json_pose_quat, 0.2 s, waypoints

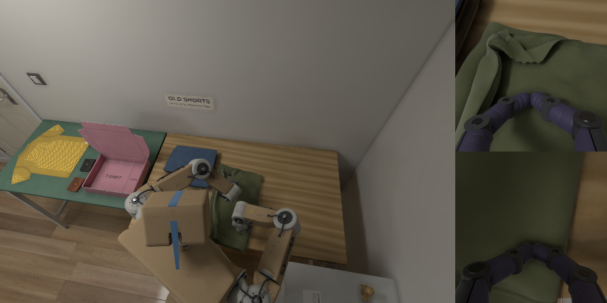R 305 -34 828, 15 6 -99, 38 -92 0, 0, tips 0 -4 144, 0 6 145. L 497 194 827, 57 40 -72, 58 -82 0, 0, tips 0 7 145, 0 -7 146. Base. Camera -75 -302 2144, 45 39 -80, 61 -79 -5
{"right": {"position": [0.305, -0.034, 0.828], "rotation": [0.016, -0.977, -0.194, -0.082], "gripper": 0.000, "thumb": [0.000, -0.004, 0.144], "index": [0.000, 0.006, 0.145]}, "left": {"position": [0.497, 0.194, 0.827], "rotation": [0.113, -0.883, -0.281, -0.358], "gripper": 0.000, "thumb": [0.000, 0.007, 0.145], "index": [0.000, -0.007, 0.146]}, "base": [0.000, 0.000, 0.000]}

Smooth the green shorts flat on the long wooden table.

{"right": {"position": [0.306, -0.033, 0.826], "thumb": [0.000, 0.023, 0.126], "index": [0.000, -0.034, 0.114]}, "left": {"thumb": [0.000, 0.005, 0.144], "index": [0.000, -0.004, 0.145]}}
